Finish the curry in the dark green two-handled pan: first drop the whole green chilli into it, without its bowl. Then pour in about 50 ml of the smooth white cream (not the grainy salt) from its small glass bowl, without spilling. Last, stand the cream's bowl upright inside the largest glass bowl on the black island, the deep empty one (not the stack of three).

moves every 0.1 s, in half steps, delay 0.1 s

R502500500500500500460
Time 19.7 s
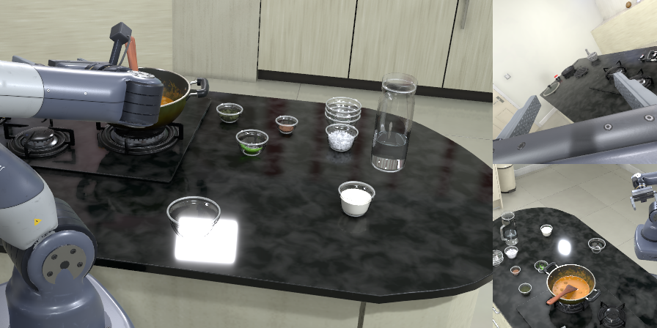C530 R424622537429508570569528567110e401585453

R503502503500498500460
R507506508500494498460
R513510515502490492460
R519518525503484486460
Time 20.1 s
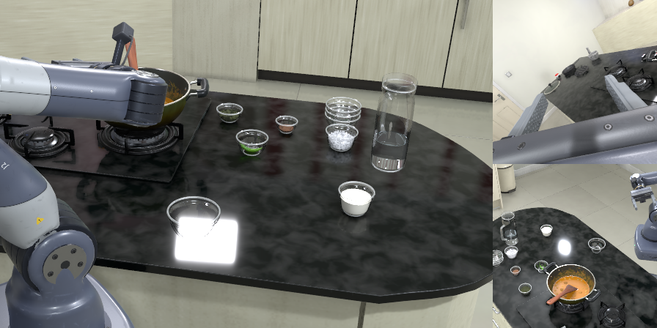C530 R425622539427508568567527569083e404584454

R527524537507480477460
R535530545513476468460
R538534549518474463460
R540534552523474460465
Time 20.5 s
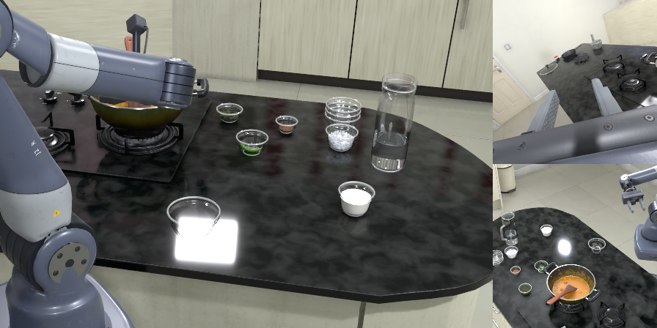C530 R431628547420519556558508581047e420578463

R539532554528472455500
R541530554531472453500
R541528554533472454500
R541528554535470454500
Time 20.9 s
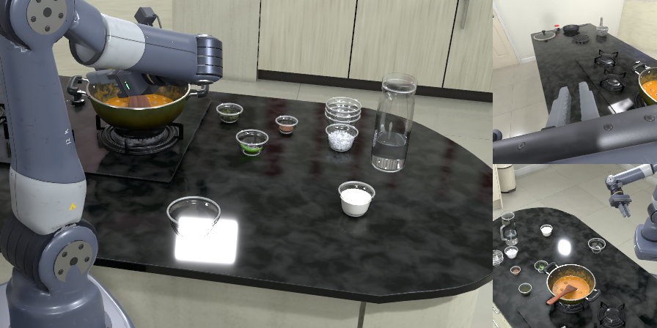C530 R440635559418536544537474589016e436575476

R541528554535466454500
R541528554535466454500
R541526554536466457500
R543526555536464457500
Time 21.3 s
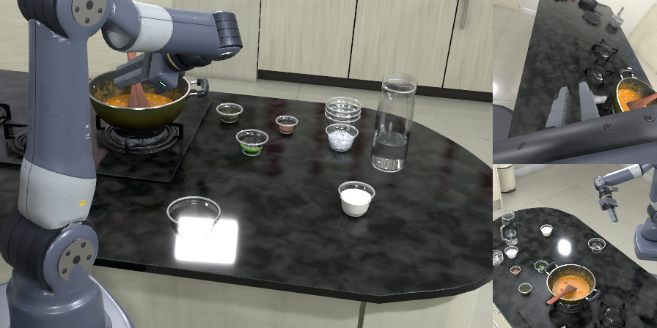C530 R449641571423553535499444583016e445577488

R543526555536462457500
R543526555536462457500
R543526555536460459500
R544526553533458460500
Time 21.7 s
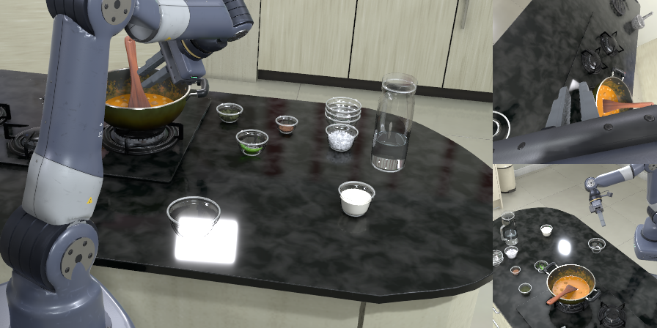C530 R458647583433568530457432559016e452580499

R545528555531458460500
R543528555529458459500
R543530555527454459500
R545532555527454461500
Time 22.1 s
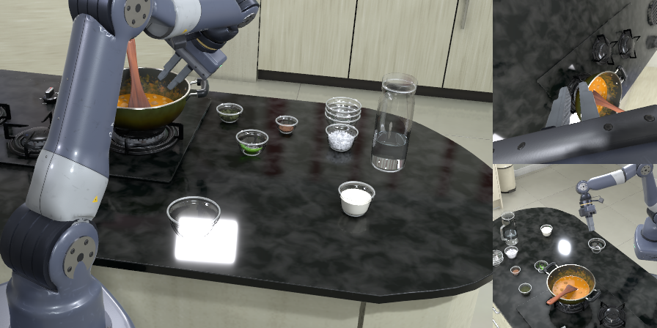C530 R468654596446580526423440524016e457584509

R545534555525452460500
R545534555523452462500
R545536555521452462500
R545540555520450463500
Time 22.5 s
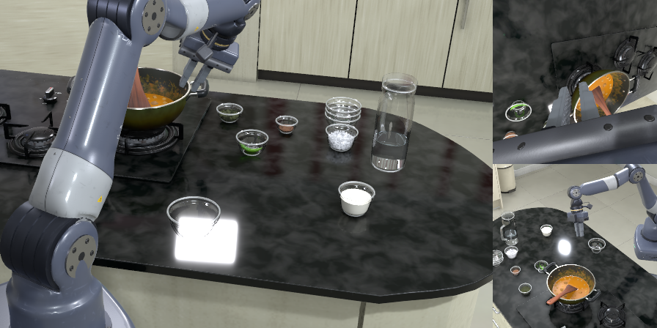C530 R478661608461589524408464484016e461591520

R545542555518450463500
R545544555516450463500
R543544555512450464500
R545550555510448463500
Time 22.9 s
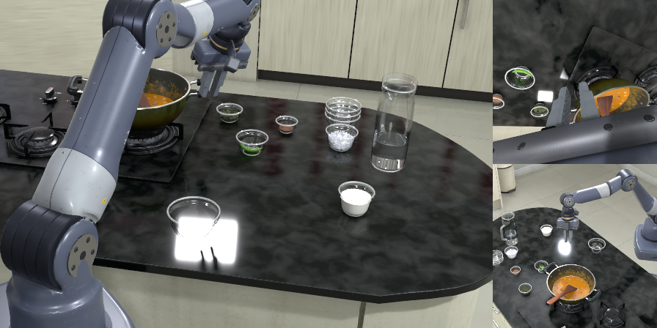C530 R488671621477595523416493446016e464600531

R547554555510448463500
R545556555508448463500
R543558555506448464500
R543562555504448464500
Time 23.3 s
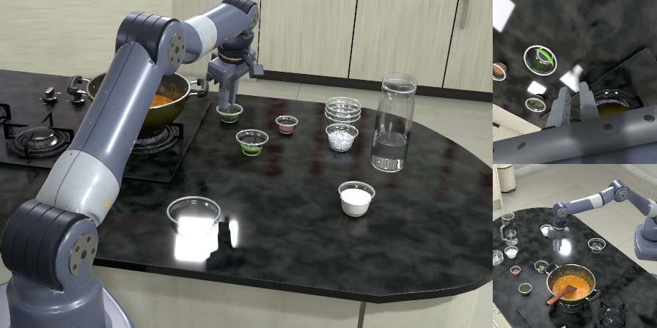C530 R498683634494597523445516418016e466613543

R541558546503456468500
R533548538502464474500
R523534527500474482500
R513522515501484488500
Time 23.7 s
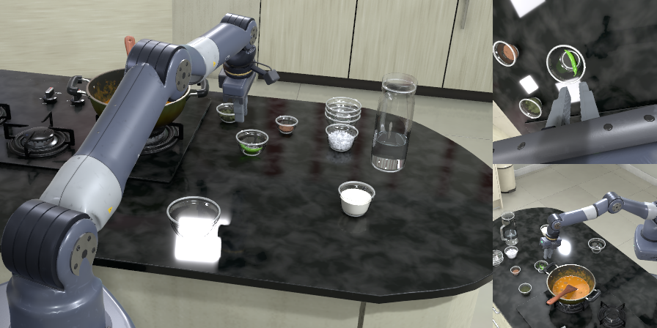C530 R506695644508597524478525406016e468628552

R507510506502492492500
hold
R500498498
hold
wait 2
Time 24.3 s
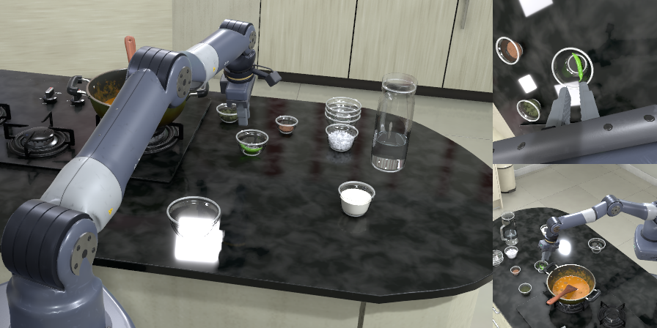C530 R507698646511596524485526405016e468632553

hold
R499496496
hold
R499496496
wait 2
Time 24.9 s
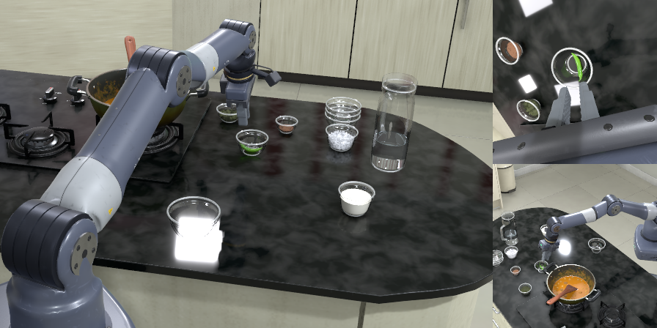C530 R507698645511596524484526405016e468631553

R505508497498500502500
R511518496495500503500
R515530495
R517536498
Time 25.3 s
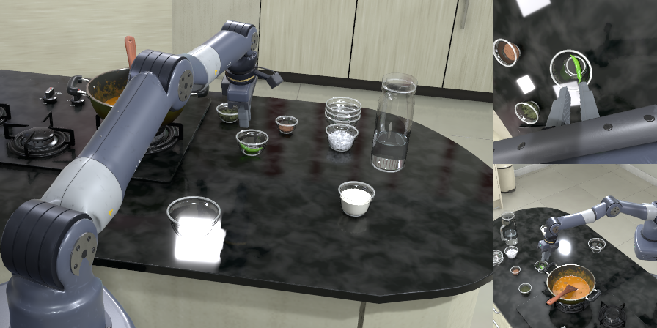C530 R508700645510597523484524404016e469635554

R515542499
R512542503
R507538506
R503534505
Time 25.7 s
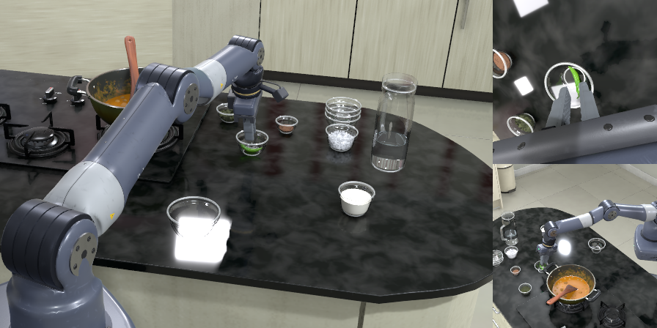C530 R512709646510597522484524404016e472641556

R502528502
R500520502
R500512502
R500512500
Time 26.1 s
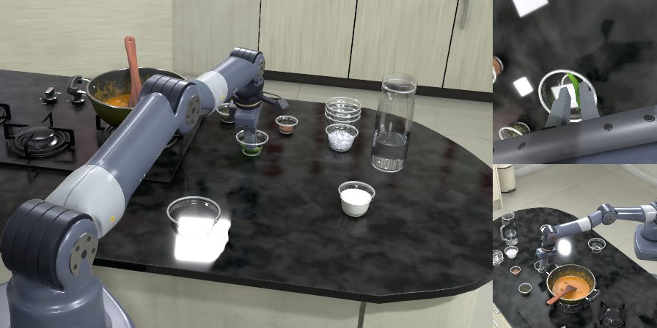C530 R512715647510597522484524404016e472647557

R500512500
R500514500
R500516502
R502518502500500500492
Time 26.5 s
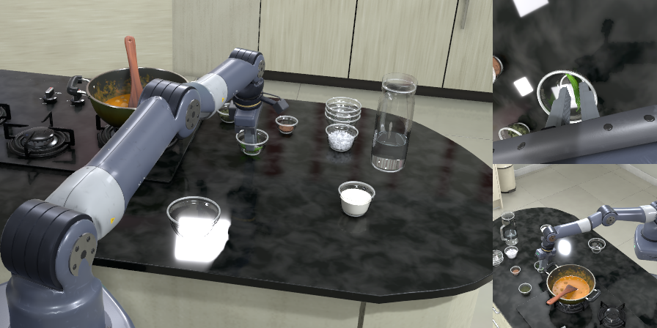C530 R512715647510597522484524404016e472649557

hold
R500516502
hold
hold
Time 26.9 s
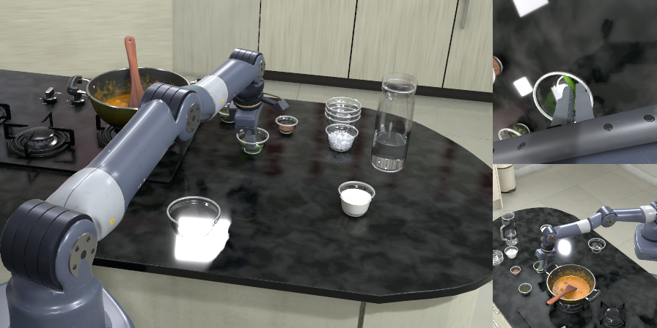C530 R512716648510597522484524404006e472651558

hold
R500508500500502500500
R498502500500502500511
R497496495
R498490491498500502500
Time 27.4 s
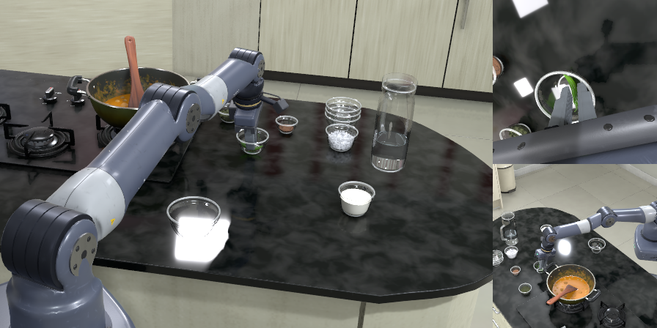C530 R512715648510597522483524404016e472651558

R498490483495500503500
R496492479495500503500
R495492474493500503500
R496496472491500504500
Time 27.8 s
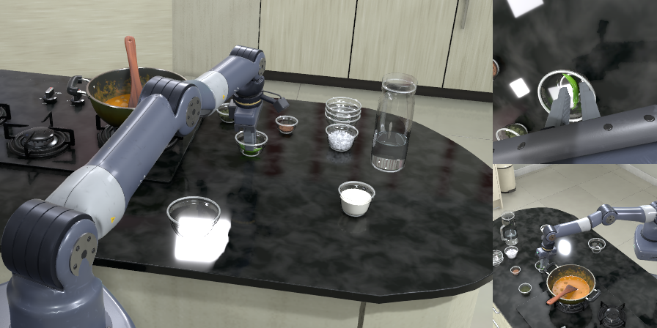C530 R512714645508598519483520403017e472647557

R496498472491500504500
R495498474493500505500
R496498481493500503500
R497498485496500501500
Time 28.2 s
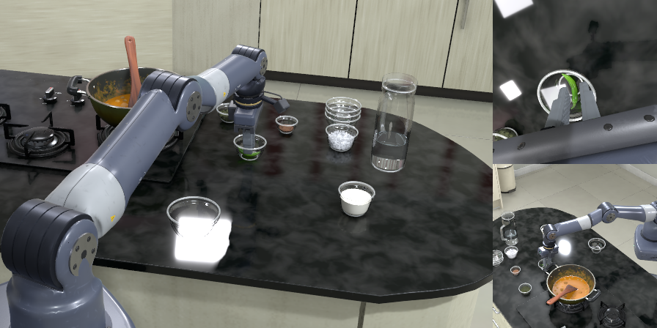C530 R511714640505599513482513402017e473644556

R497500493
R500498498
hold
hold
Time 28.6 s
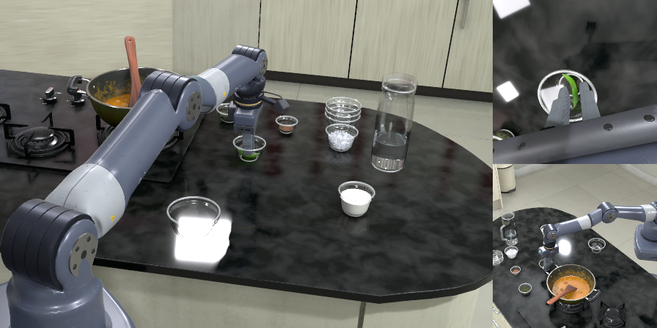C530 R511714639505599511482512402017e473644556

hold
R496500501
R495502505
R495506503
R500510500
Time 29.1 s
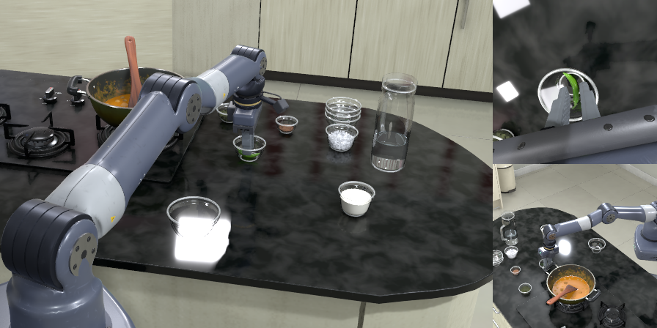C530 R510715640505599511482512402017e473646557

R500512500
R500510500
R498508500
R498506500
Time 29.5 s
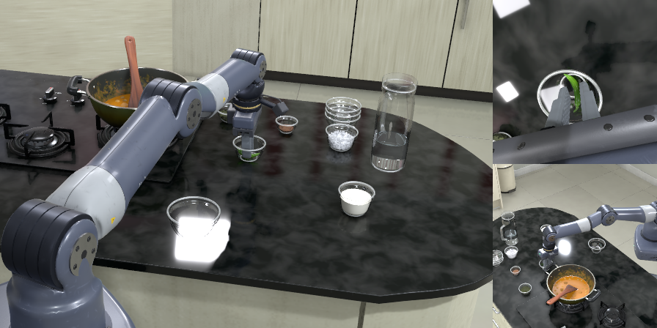C530 R510717640505599511482512402017e473648557

hold
hold
hold
R500500498500500500491
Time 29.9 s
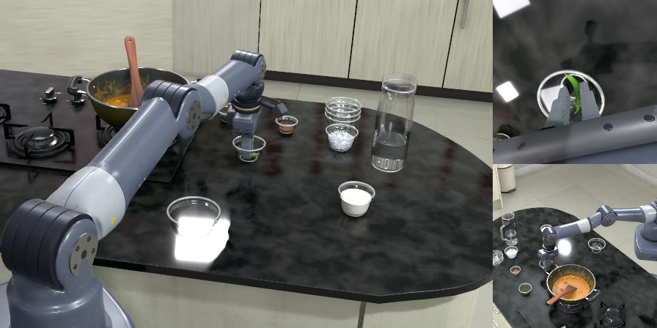C530 R510718641505599511482512402017e473649557

hold
hold
hold
hold
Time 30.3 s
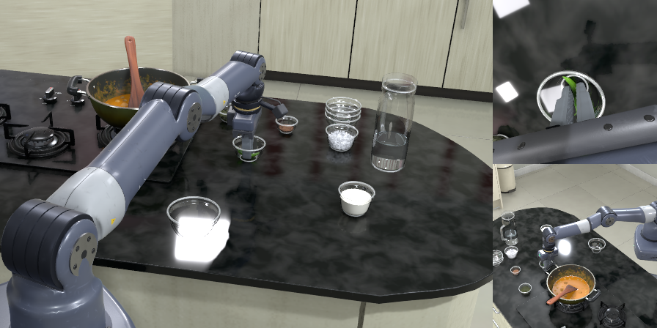C530 R510718641505599511483512402008e473650558

hold
R499492496
R499486496
R497470493
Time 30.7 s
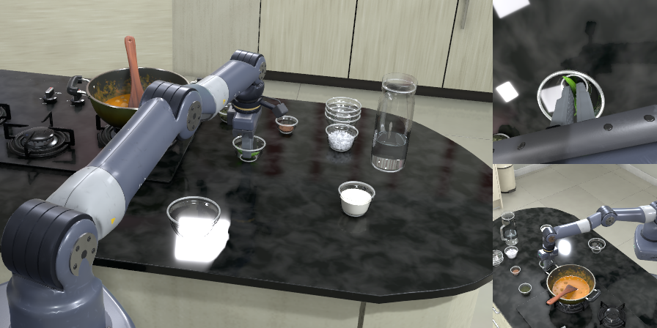C530 R510717641505599511482512402008e473649557

R495456493
R490434492499496496500
R481422492500490492500
R470410496501484488500
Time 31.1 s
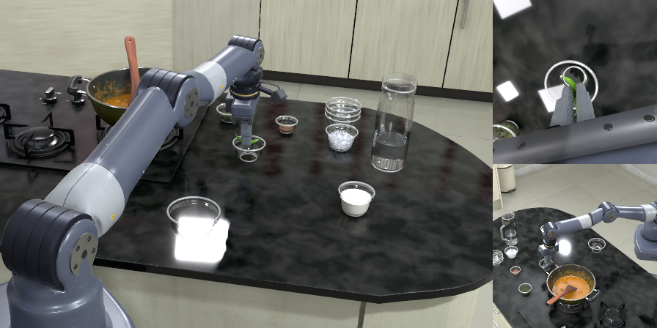C530 R509707640507599511485512402008e471643556

R464406498500480484500
R455406500498476479500
R449408501499474477500
R444420502501472478500
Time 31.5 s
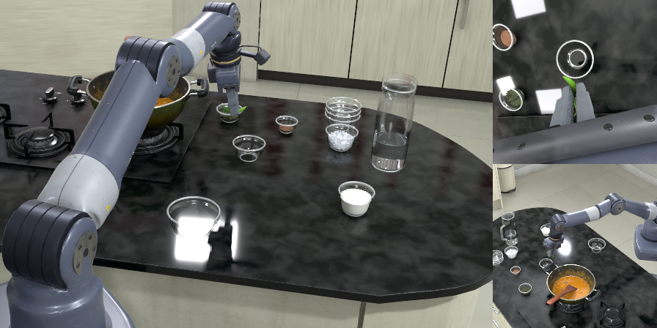C530 R500687640518598513503512401008e464627553

R438436505501470478500
R429458507500470480500
R421476507502470480500
R415488506502470480500
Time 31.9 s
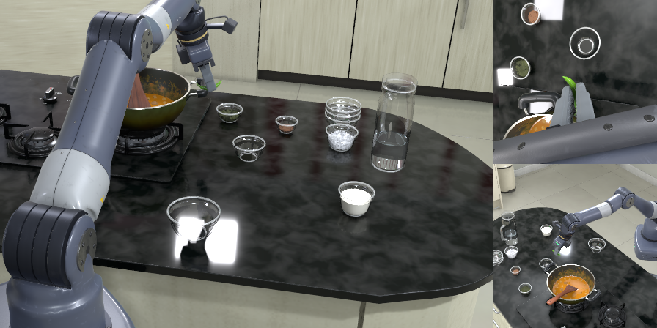C530 R486675642530594518526510404008e452615549

R412494507502468480500
R414502508504468480500
R414506508506468481500
R414516508504470480500
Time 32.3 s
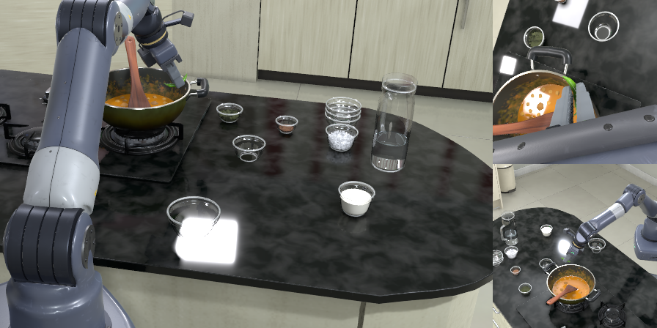C530 R467675644538588529550507414008e441607544

R418526509504470480500
R431530507506472483500
R441528506505476487500
R458522503504484491500
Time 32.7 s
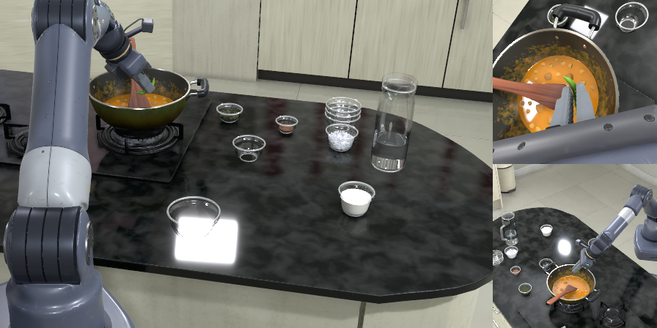C530 R450681646542581541568502427008e432604542

R475514503503490495500
R488506499
hold
hold
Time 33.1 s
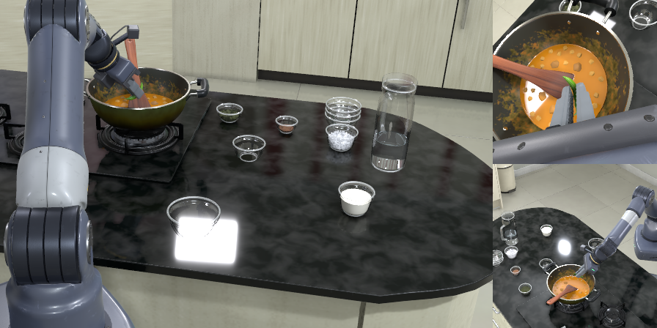C530 R445684647542579545573500432008e429605542

hold
hold
hold
R502498498
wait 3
R500498498500500500516
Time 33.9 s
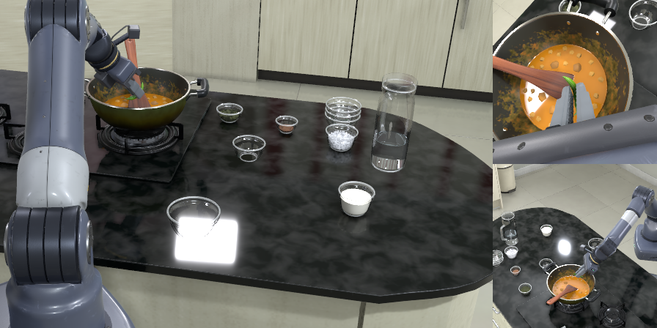C530 R446684647542579545573500431008e429605542

hold
hold
hold
R503494497
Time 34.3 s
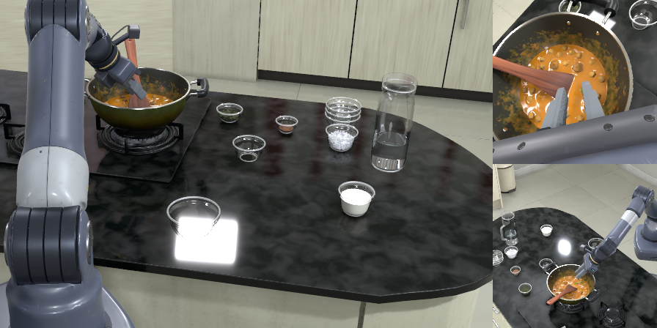C530 R446684647542579545573500431024e429605542

R508484493
R521472488500502498500
R537462481500506498500
R555462475498508500500
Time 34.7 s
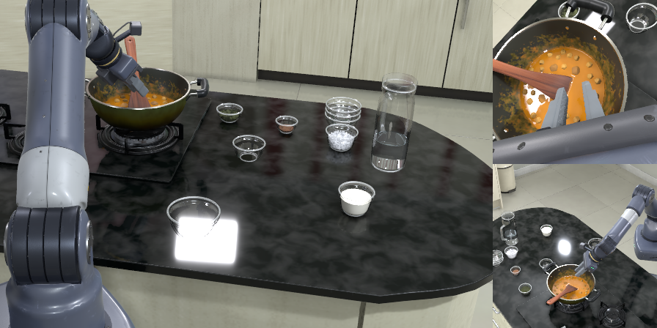C530 R448681646543579545572500431024e430603541

R573466467498510500500
R587476460498514498500
R596486455500516498500
R600496454500516498500
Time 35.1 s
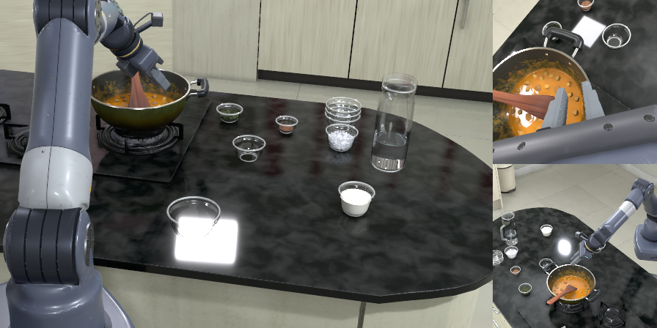C530 R463674640547579540567499425024e436598536

R602498453498516498500
R600498452498516498500
R598498454498516498500
R600498452498518498500
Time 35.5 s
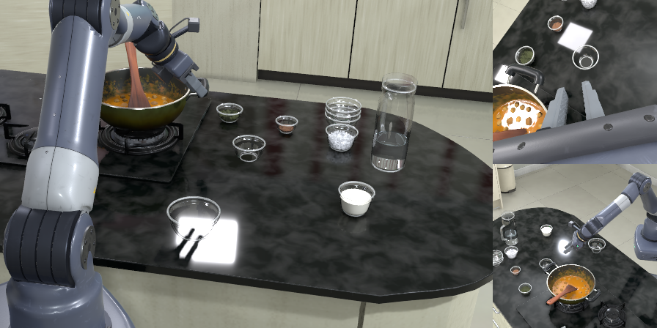C530 R484673630552578534558498418024e443595532

R600498452498518498500
R600498452498518498500
R599498452500516498500
R599502452500516498500
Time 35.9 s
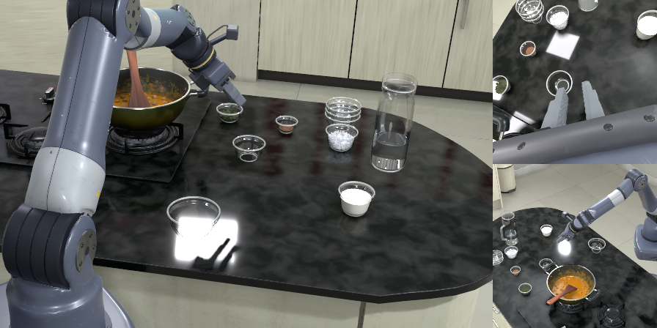C530 R506673620557578526546496411024e451595530

R598506454498516498500
R593516457498516498500
R589528458498516498500
R587542458498514500500
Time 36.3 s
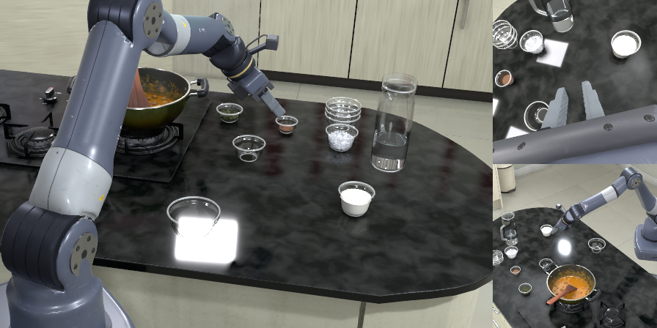C530 R527675611561577519535495407024e460596529

R585550459498512500500
R583554459498512498500
R583556459498512498500
R576552463500512498500
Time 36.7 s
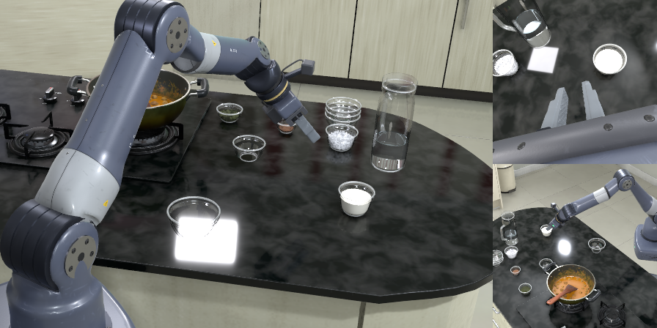C530 R546686602563577511526493404024e470603531

R566546467500510498500
R549534474498508498500
R533522481
R517510489500502500500
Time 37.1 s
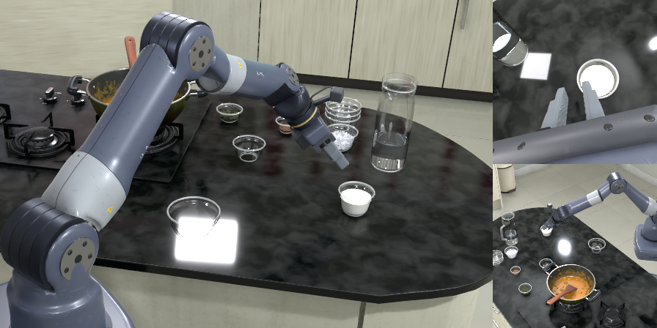C530 R560697596564577506518492402024e479610533

hold
R500498498
hold
hold
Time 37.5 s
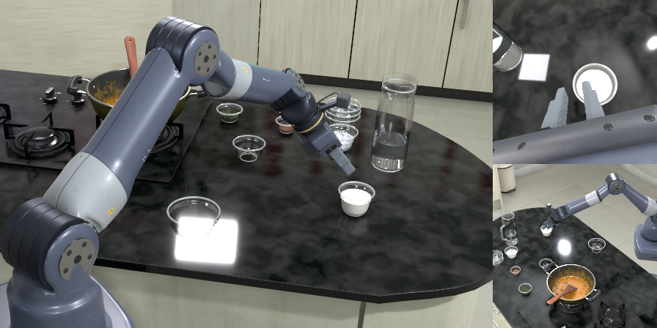C530 R563698595564577505517492402024e480611533

hold
hold
R497498497
hold
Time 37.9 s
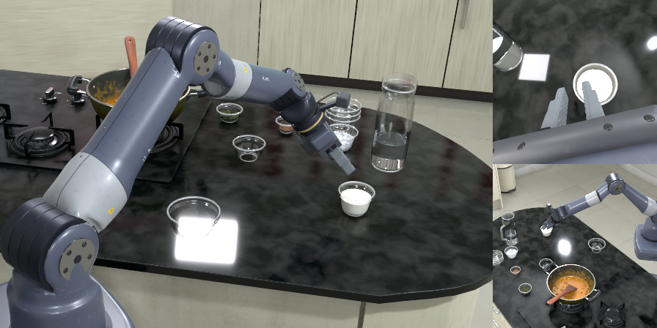C530 R563698595564577505518492402024e480611533

hold
hold
R502504498
R507508497
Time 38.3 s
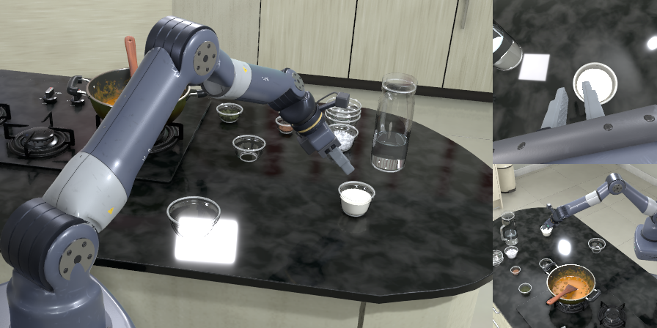C530 R562698595564577505518492402024e480611533

R511516498
R513520499
R513526499
R513528499502500498500
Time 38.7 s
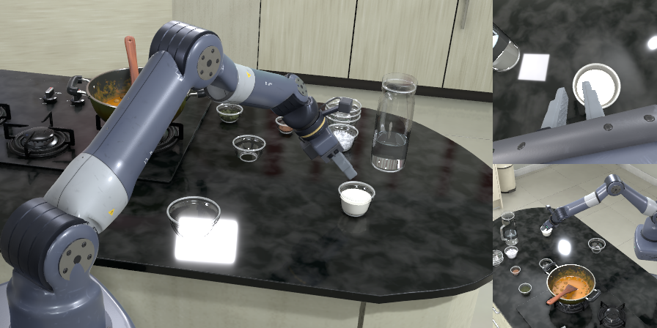C530 R564702595564577505518492402024e482614534

R509526498
R505518497
R502510498
R500506498
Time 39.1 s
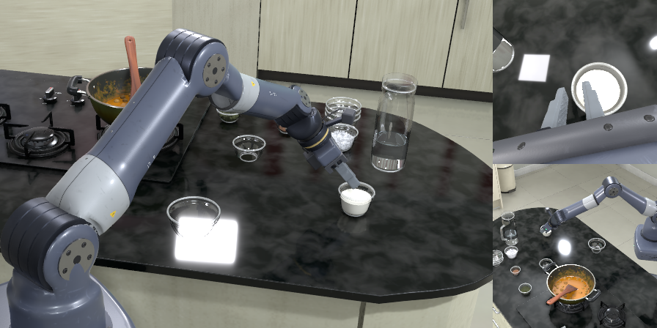C530 R567707595564576506517493402024e484617536

R500502498
hold
R500498498500500500476
hold
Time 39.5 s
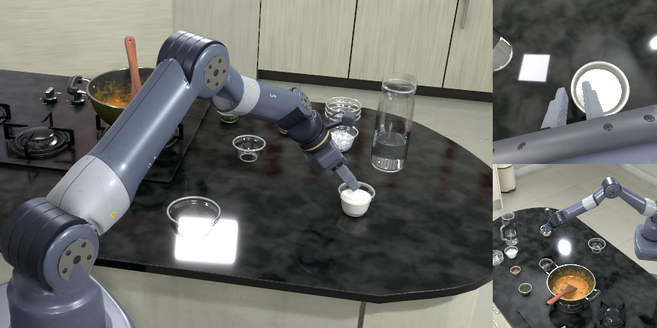C530 R567708595564576506517493402024e484618536

hold
R498498498
hold
hold
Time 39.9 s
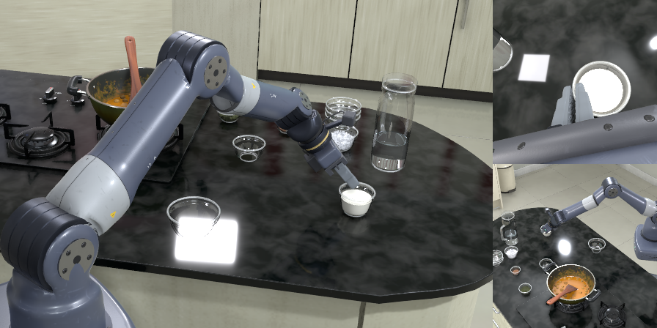C530 R567708595564576506517493402006e484618536

hold
hold
hold
hold
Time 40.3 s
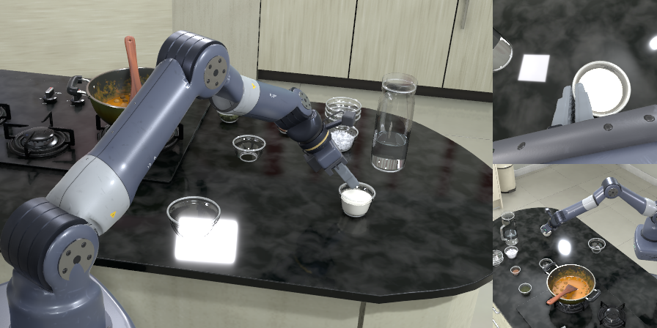C530 R567708595564576506517492402005e484618536

hold
hold
hold
R500494498
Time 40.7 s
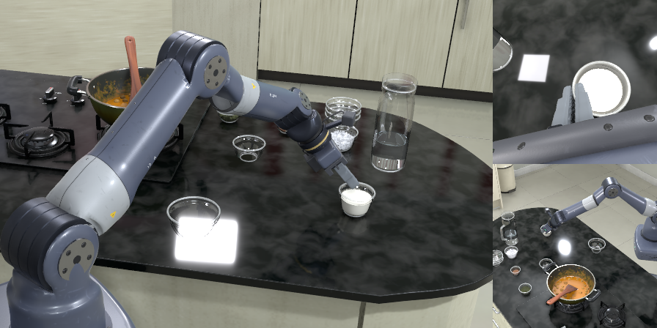C530 R567708595564576506517492402005e484618536

R498488498
R498474498
R494462501
R480450508500498500500
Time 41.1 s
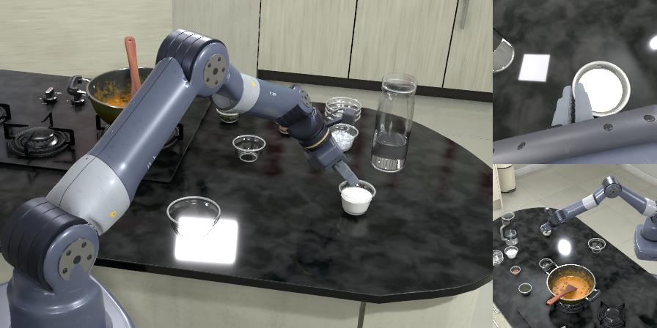C530 R567706595564577506518493402005e484617535

R462444514500496500500
R442444522500494500500
R426448531498492500500
R414452537498490500500
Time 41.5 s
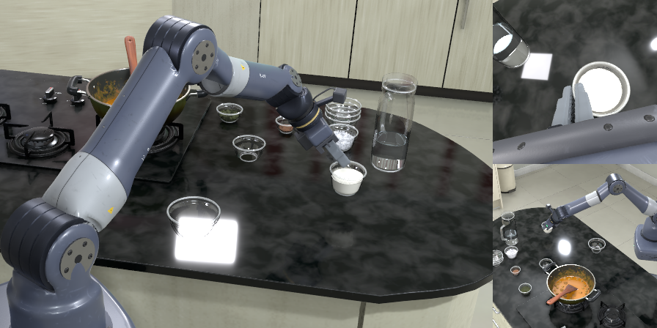C530 R559695598564577508520493402005e478610534

R411454540500490500500
R409454540502490500500
R408454539500490500500
R409454540500490500500
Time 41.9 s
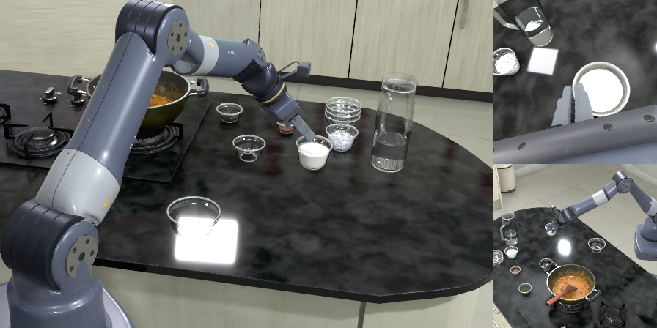C530 R540685607563576512527493404005e467603533

R409454540500488500500
R409454540500488500500
R408454537500488500500
R408452539500488500500
